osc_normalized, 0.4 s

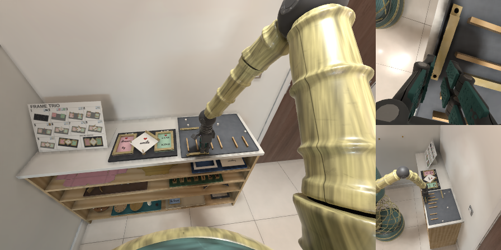R 676 -193 60, 0 0 -100, 100 -3 0, 22. Base. Head -9 40. Camera 134 -13 722, 75 -11 -65, -15 -99 0

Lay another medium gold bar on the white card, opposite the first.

[0.002, -0.008, -0.117, 0.000, 0.000, 0.000, 0.61, 0.000, 0.000, 0.000, 0.000, 0.000]
